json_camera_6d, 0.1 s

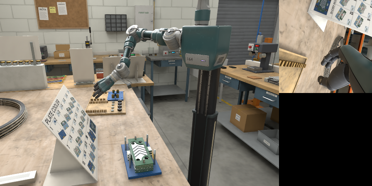R -262 11 1246, -66 50 56, -39 41 -82, 27, tips 14 26 125, 23 68 126, 6 68 125, -10 40 66, -21 39 59. Base. Camera 545, 0 -95 -32
{"arm": {"position": [-0.262, 0.011, 1.246], "rotation": [0.642, 0.763, 0.069, -0.393, 0.406, -0.825], "gripper": 0.027, "thumb": [0.014, 0.026, 0.125], "index": [0.023, 0.068, 0.126], "middle": [0.006, 0.068, 0.125], "ring": [-0.010, 0.040, 0.066], "little": [-0.021, 0.039, 0.059]}, "base": [0.000, 0.000, 0.000]}

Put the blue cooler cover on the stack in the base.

{"arm": {"position": [-0.266, 0.005, 1.285], "rotation": [0.647, 0.756, -0.096, -0.505, 0.331, -0.797], "gripper": 0.027, "thumb": [0.015, 0.026, 0.125], "index": [0.023, 0.068, 0.126], "middle": [0.006, 0.068, 0.125], "ring": [-0.010, 0.040, 0.066], "little": [-0.022, 0.039, 0.059]}, "base": [0.000, 0.000, 0.000]}
